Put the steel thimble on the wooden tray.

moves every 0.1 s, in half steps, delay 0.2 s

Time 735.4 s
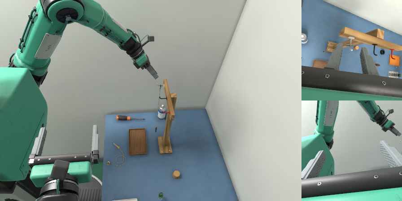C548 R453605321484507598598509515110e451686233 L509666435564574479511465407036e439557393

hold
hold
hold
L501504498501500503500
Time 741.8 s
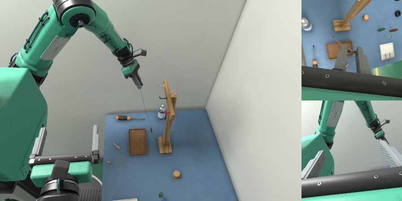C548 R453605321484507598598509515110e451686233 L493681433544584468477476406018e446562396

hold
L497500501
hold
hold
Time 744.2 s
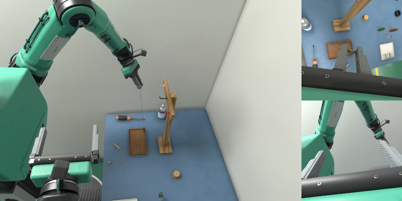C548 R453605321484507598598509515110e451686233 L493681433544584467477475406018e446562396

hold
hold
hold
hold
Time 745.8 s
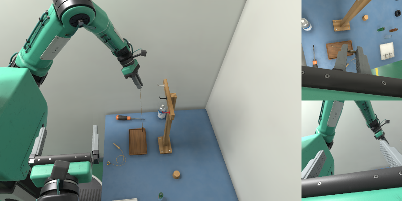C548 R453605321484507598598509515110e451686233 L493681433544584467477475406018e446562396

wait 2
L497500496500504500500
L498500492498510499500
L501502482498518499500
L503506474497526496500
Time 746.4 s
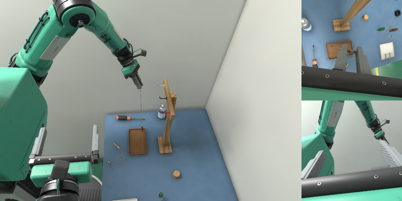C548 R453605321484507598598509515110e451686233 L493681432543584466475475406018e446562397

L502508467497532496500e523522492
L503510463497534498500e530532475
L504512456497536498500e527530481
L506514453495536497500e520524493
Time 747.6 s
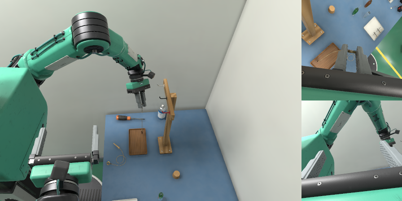C548 R453605321484507598598509515110e451686233 L495694408519579442427472438018e460581384

L487568507500500500500e536558506
L483572509500496500500e536564506
L484574512502494501500e534566510
L483576514502494501500e531568510
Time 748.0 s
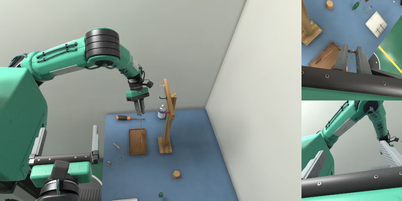C548 R453605321484507598598509515110e451686233 L493711408519579442426473439018e467593385

L483576514502494501500e529570509
L485574515503494499500e525568512
L486574513503492499500e522572506
L486576513502490501500e519576506
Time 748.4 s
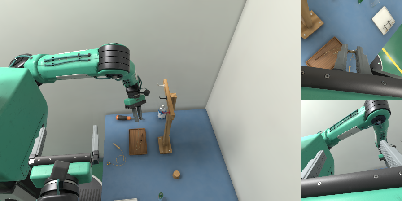C548 R453605321484507598598509515110e451686233 L490728411521580444428473436018e473608388

L489576512502488501500e517576507
L489576512503488499500e513576505
L489576512504486500500e508576498
L490576513503484502500e505574498
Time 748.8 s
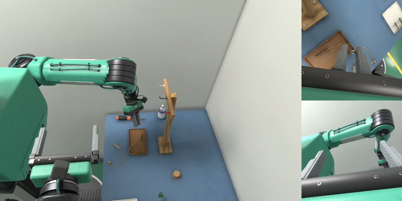C548 R453605321484507598598509515110e451686233 L488745413525581446434473430018e477624389

Re501500503 L492576514503484502500e503574499
R497498501 L493576517504482500500e500572500
L492576518504480500500e497570501
L493574521504480500500e495568504
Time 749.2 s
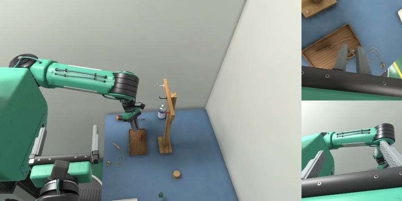C548 R453605321484507598598509515110e451686233 L486762416530583452444475421018e478640389

L493568526506480501500e493564508
L492564530505478503500e493558512
L491554532503480502500e492552514
L491546532504482500500
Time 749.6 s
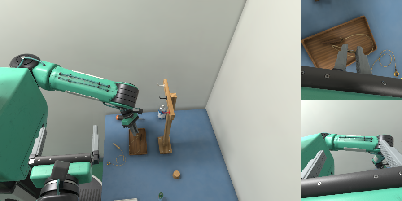C548 R453605321484507598598509515110e451686233 L485777421535585460457477413018e476654391

L494536527504486500500e490540501
L493528521503488502500e488538489
L494518515502492501500e490528490
L495510509503494499500
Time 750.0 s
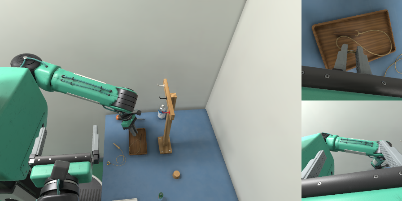C548 R453605321484507598598509515110e451686233 L484785427538586466466478408018e474664392

hold
L499500502
hold
hold
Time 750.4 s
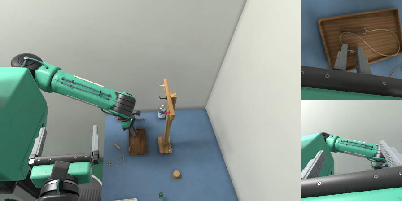C548 R453605321484507598598509515110e451686233 L483787428539586469470480407018e474665391

hold
hold
L497500501500500500517
hold
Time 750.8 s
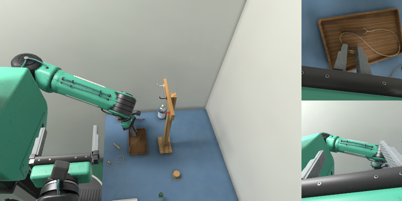C548 R453605321484507598598509515110e451686233 L483787428539586469470480407017e474665391

hold
L499498502
L499490502
L497478501
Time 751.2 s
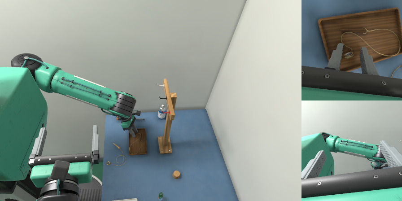C548 R453605321484507598598509515110e451686233 L483788428539587469470480407034e474665391

L494456503
L486430504e512448491
L475416507
L466416511
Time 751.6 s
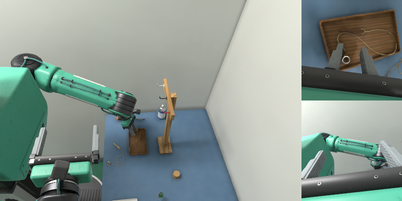C548 R453605321484507598598509515110e451686233 L483781429539587469470480407034e475659389

L466430511
L474452510
L483476506e503484506
L492490502
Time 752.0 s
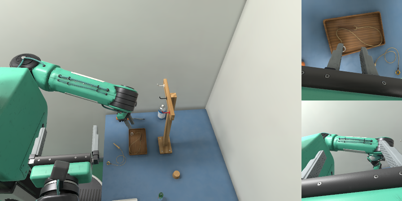C548 R453605321484507598598509515110e451686233 L476764431539587469470480407034e476650387

L496498503
hold
hold
hold
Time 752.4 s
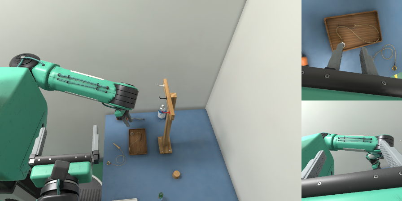C548 R454605321484507598598509515110e451686233 L475763431539586469470480407034e477648388

hold
hold
hold
hold
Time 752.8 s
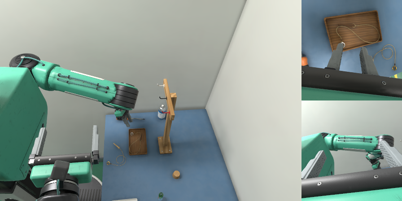C548 R453605321484507598598509515110e451686233 L475763431539586469470480407034e477648388

hold
hold
hold
hold
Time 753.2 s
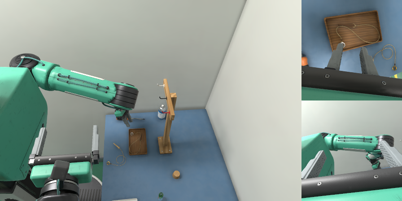C548 R453605321484507598598509515110e451686233 L475763431539586469470480407034e477648388

done
